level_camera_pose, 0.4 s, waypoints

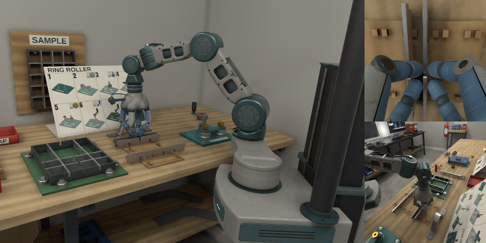R -158 391 1110, 5 100 -6, 14 5 99, 18, tips 0 -19 158, 18 0 157, 0 18 157, -18 0 157. Base. Camera 440, 2 29 96, 100 -6 0
R460598528505600494514505599018t500500500i500500500m500500500r500500500 B500500500

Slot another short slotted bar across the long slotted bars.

R460600528505600493514506599018i501500500
